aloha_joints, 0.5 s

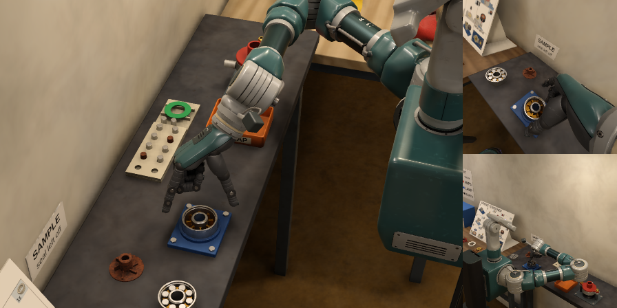R joints 95 37 -89 128 -114 60 -99, 414 87 70, -16 33 -93, 90 44 0, 71, tips 15 -12 123, 15 106 124, 7 44 74, -10 41 66, -22 39 59. Torso joints 594. Camera 81 957 1025, 22 -71 -67, -95 -31 1
[1.663, 0.644, -1.549, 2.239, -1.984, 1.048, -1.734, 0.74, 0.015, -0.012, 0.123, 0.015, 0.106, 0.124, 0.007, 0.044, 0.074, -0.010, 0.041, 0.066, -0.022, 0.039, 0.059, 0.594]

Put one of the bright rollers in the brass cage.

[1.682, 0.683, -1.544, 2.206, -1.923, 1.038, -1.833, 0.49, 0.015, 0.005, 0.121, 0.015, 0.088, 0.121, 0.007, 0.044, 0.074, -0.010, 0.041, 0.065, -0.021, 0.039, 0.059, 0.594]
